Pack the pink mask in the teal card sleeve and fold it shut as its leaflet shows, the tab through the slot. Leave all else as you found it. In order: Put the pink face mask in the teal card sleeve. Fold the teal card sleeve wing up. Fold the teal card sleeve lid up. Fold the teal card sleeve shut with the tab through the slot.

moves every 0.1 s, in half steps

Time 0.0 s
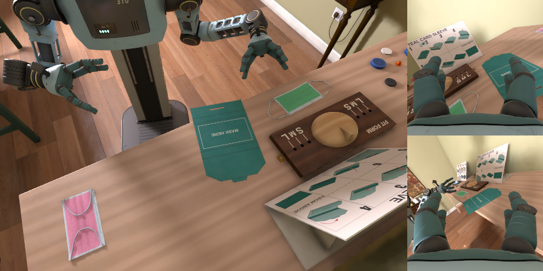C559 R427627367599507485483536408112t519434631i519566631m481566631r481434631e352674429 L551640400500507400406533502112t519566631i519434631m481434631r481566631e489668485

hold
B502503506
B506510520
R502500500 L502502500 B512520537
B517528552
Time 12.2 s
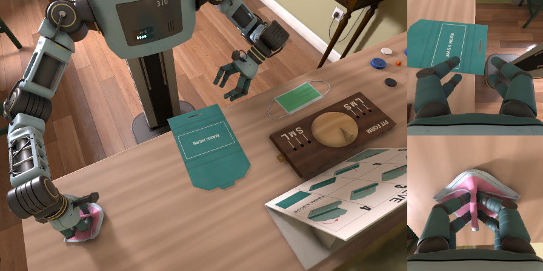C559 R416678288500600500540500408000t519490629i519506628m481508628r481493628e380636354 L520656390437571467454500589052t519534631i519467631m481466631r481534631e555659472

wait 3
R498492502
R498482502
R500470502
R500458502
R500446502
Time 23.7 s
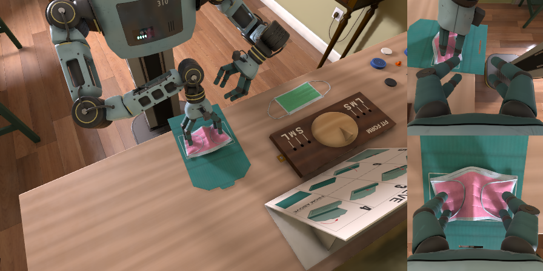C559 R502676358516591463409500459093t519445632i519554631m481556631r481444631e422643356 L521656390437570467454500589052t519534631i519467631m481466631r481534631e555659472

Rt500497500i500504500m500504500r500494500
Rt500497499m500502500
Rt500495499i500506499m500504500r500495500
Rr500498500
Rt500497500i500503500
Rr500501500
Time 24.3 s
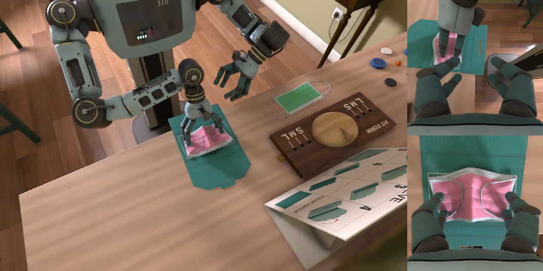C559 R502676358516591463409500459106t519439631i519561631m481561631r481439631e422643356 L521656390437570467454500589052t519534631i519467631m481466631r481534631e555659472

Rt500497500i500504500m500503500r500498500
hold
hold
hold
Rt500497500i500502500m500502500r500497500
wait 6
R496494501
R496484501
R498464500
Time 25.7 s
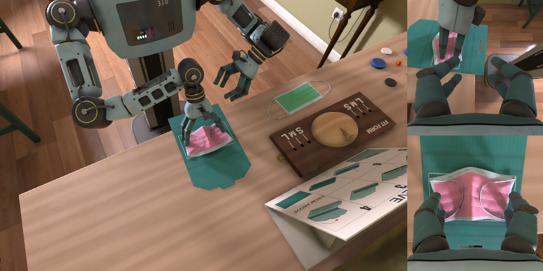C559 R502675358516591463409500459112t519434631i519566631m481566631r481433631e422643356 L521656390437570467454500589052t519534631i519467631m481466631r481534631e555659472

R498446500498498498500
R496432491493490497500
R495428485491480496500
R495446485491480496500
R496470491
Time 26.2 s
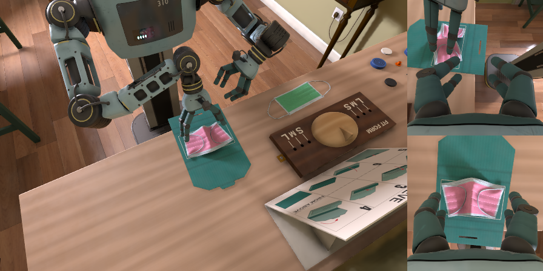C559 R501663357521590461412500452112t519434631i519566631m481566631r481433631e422639354 L521656390437570467454500589052t519534631i519467631m481466631r481534631e555659472

hold
hold
hold
Rt500501501m500500501r500501501
Rt500512505i500492504m500493504r500508504
Rt500540510i500480508m500475509r500521508
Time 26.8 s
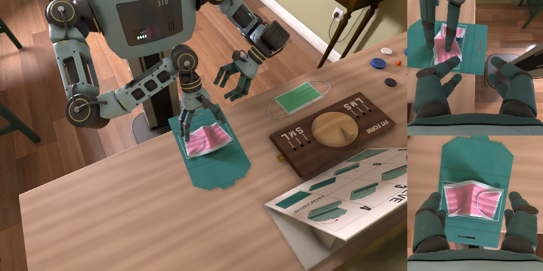C559 R501662356523589460413500450112t519436632i519565631m481565631r481435632e421638353 L521656390437570467454500589052t519534631i519467631m481466631r481534631e555659472

Rt500567504i500457509m500457509r500544509
Rt500583487i500449505m500455506r500546506
Rt500567478i500461502m500462501r500539502
Rt500538481r500524499
Rt500518488i500488499m500489499r500511499
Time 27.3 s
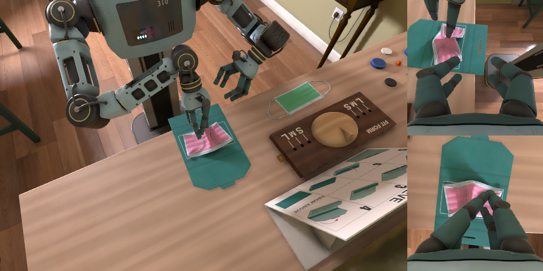C559 R501662356523589460413500450000t519518630i519528641m481515640r481485640e421638353 L521656390437570467454500589052t519534631i519467631m481466631r481534631e555659472

Rt500514490i500485499
Rt500513490i500485499r500502500 Lt500496500i500503500m500504500r500496500
R498498498500494498500m500499500 L494502501500502500500t500493500i500511499m500511499r500489499
R495498495497486496500t500512490i500486499 L490506502498504498500t500496500i500503500m500503500r500496500
R494498489496474493500t500513488i500487499e461494488 L486512503497508496500t500491499i500514498m500514498r500486498
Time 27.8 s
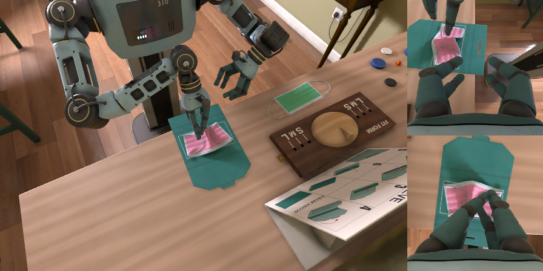C559 R501662356524589461415500448000t519518629i519529641m481511640r481490640e420638353 L520656390437570468455501589041t519529631i519473630m481472631r481528631e555659472

R491496486494466491500 L480518504495510497500t500501501i500497501m500497501r500502501
R490496482494460489500t500513488 L477524505493514495500
R488496482493458487500 L470528504491516496500t500504501
R490496482493458487500t500512488 L468530505489518494500r500504500
R490496482493458487500i500486499 L468532505489518494500m500499500
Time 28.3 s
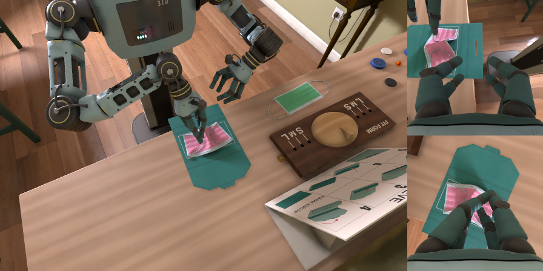C559 R500661352541585466432503427000t519518627i519528641m481510640r481490640e408638350 L516662391436571470464506593043t519530631i519470631m481470632r481529631e553660474

R490496482494458489500t500512488i500482499 L471532506489518494500
R490496482493456487500i500483499 L475532505489516494500
R490498482495456487500t500512488i500488499 L477534505488514492500
R490498482495456487500t500512488e439488503 L478534503486510493500
R490498482494458489500i500489499 L482532502484508493500
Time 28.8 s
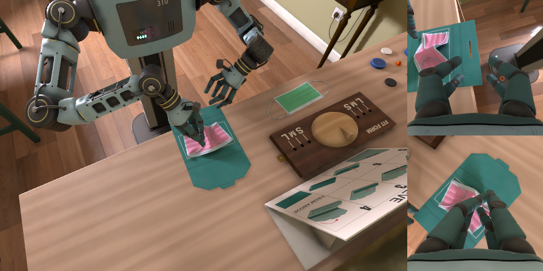C559 R499661348557579478458504409000t519516627i519527641m481510640r481490640e395637351 L510669391436571471475516595044t519530631i519470631m481470631r481530631e551662477

R492498481494458489500t500512488i500492500 L486532503484506493500
R492496481494458489500t500512489i500490499 L488532502484504491500
R492496479493458487500i500493500 L490530500484502491500
R492498479493456487500t500511490i500495500 L491526498484502493500
R492504481494456489500i500494500 L495522495484502493500
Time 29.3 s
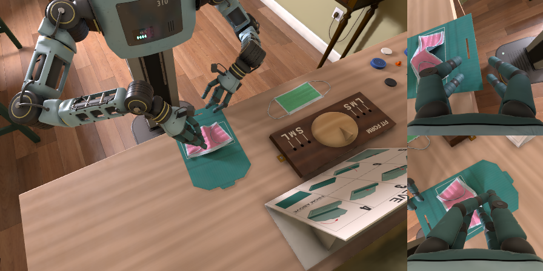C559 R498660345567574493488502401000t519517625i519529641m481510640r481490640e386635352 L508675391439571465479528594044t519530631i519470631m481470631r481530631e547662482

R497520486496456491500t500509493i500491500 L498514490487500495500
R500538492496458493500t500511491i500491500 L499508486487498495500
R502554498499464496500 L501502484489496496500
R502562502500472498500t500511491i500492500 L502500481489496496500
R503558504500482500500 L505498483489496498500
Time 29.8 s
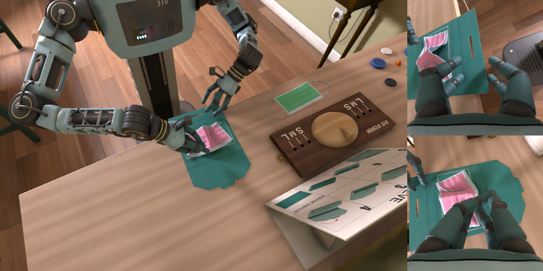C559 R498668343570571512516500401000t519517625i519529641m481510640r481490640e385637353 L508677388441569458479537590044t519530631i519470631m481470631r481530631e546663484

R503550504t500511492i500492499 L503498483491498498500
R500536502i500492499 L501498487494498499500
R500524502t500512492i500490499 L500498492496498499500
R498520502t500513492i500488499r500498500
Rt500514492i500486499
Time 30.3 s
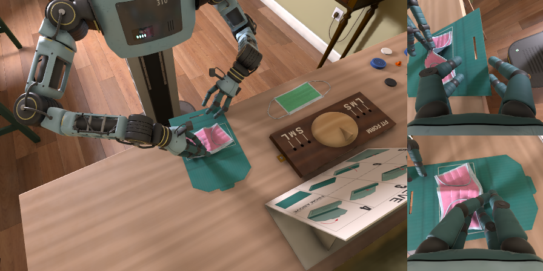C559 R498673344570570514520500402000t519519625i519531641m481511640r481490640e386639354 L509677385443568454478542588044t519530631i519470631m481470631r481531631e545664483

R498520500500500502500i500485499r500498500
Rt500513491i500484499 L502500498
Rt500513491i500482499r500499500
Rr500500501 Lr500499500
Rt500513491i500481499
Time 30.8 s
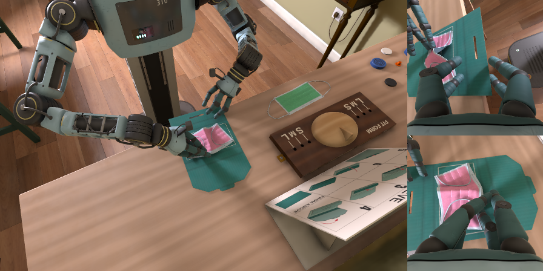C559 R498673344570570514520499402000t519522626i519534641m481511640r481490640e386639354 L509677385443568454478542588044t519530631i519470631m481470631r481531631e545664483

L500500498
R500520500r500498500 L499500496
Rt500512491m500499500r500501500
Rt500514489r500502499 L499500496
Rt500513491
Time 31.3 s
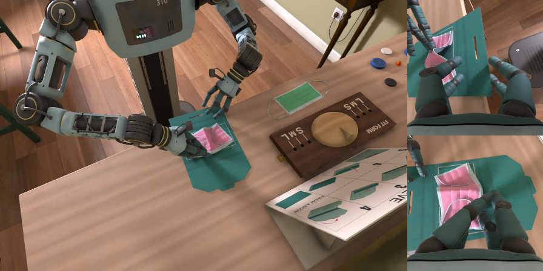C559 R498673343570570514520500402000t519524626i519535641m481510640r481490640e386639354 L509677385443568454478542588044t519530631i519470631m481470631r481530631e545664482

Rr500501499 Lr500499500
Rt500512491r500498500
Rt500510493
Rr500499500 L504494497t500499500i500501500m500501500r500498500
Rr499500500 L512484498502502502500e504502489
